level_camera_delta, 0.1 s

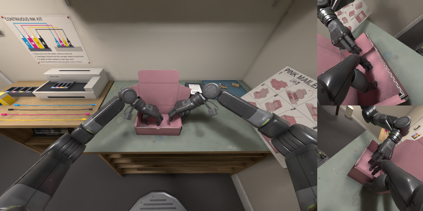R 110 459 356, -7 100 1, -100 -7 2, 37, tips 14 34 125, 23 89 122, 2 83 128, -9 37 60, -21 38 54. L -32 493 356, 1 100 1, -100 1 1, 41, tips 16 -19 124, 22 -75 126, 5 -75 125, -9 -38 58, -21 -38 54. Base. Head -1 38. Camera 510, 0 70 71, 100 0 0

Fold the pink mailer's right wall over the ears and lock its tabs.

R501505500499500500487t500502499i500489501m501487498r498502497l500500500 L498516498499501502485t499495499i501504500r500500500l500500500 B500500500 E500500
